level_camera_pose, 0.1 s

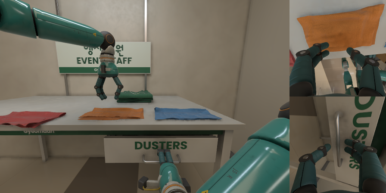R 67 300 325, 0 31 95, 0 -95 31, 34, tips 0 -27 146, 12 25 147, -12 25 147. L -161 65 439, 1 100 1, 99 0 -17, 45, tips 0 32 145, 12 -30 146, -12 -30 147. Base. Head 0 9. Camera 959, 0 15 99, 100 0 0
R517575331500531595500405531034t500500500i500500500m500500500 L460516360501600501599500483045t500500500i500500500m500500500 B500500500 E500500

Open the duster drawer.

R517575331500531595500405531025t500505500i500495500m500495500 E499500
